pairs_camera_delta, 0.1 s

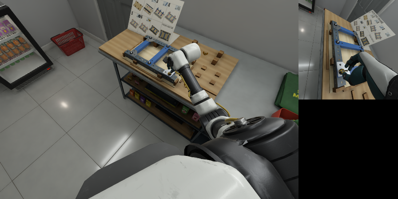R 131 -178 807, 0 53 85, -29 -81 51, 14, tips 20 34 123, 23 65 125, 6 62 124, -9 40 66, -21 39 59. Base. Head -26 57. Camera 709, 0 -54 -84

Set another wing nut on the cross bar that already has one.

position x=+30 y=+13 z=-9 rotation rx=-0.6 ry=+6.9 rz=+11.0 grip=+6 thumb thumb_x=-4 thumb_y=-5 thumb_z=+1 index index_x=+0 index_y=-1 index_z=+1 middle middle_x=+0 middle_y=+2 middle_z=+1 ring ring_x=+0 ring_y=+0 ring_z=+0 little little_x=+0 little_y=+0 little_z=+0 | base forward=+0 left=+0 turn_left=+0.0
